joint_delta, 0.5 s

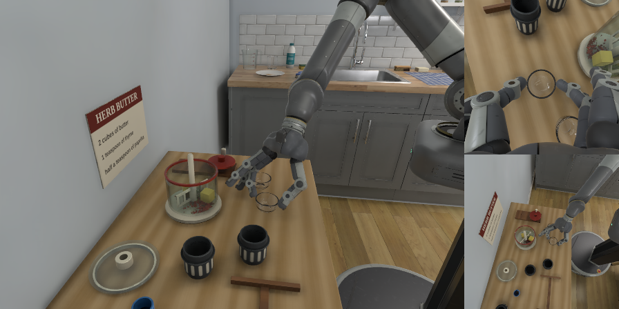R joints 19 43 55 125 -12 10 26, 451 367 45, 4 59 -81, 100 2 7, 59, tips 0 -42 176, 30 99 175, 0 40 178, -30 94 177. Torso joints 742. Base. Camera 203 935 468, 48 -76 -45, -84 -54 0

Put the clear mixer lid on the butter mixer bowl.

R501380563468564580562518t500491500i500524483m500510500r500529481
